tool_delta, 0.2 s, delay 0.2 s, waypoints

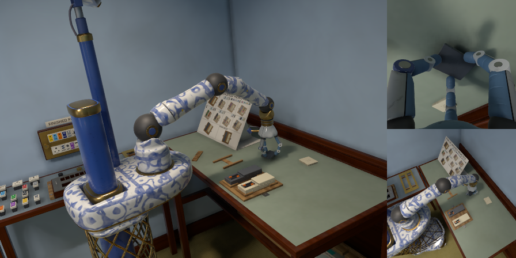R 288 724 1530, 0 100 1, 76 0 65, 48, tips 0 -29 145, 30 15 146, -30 15 146. Base. Camera 760, -4 34 94, 99 13 0

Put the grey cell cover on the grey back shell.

R500498488500499499485t500503499i491497497m509497498 B500500500
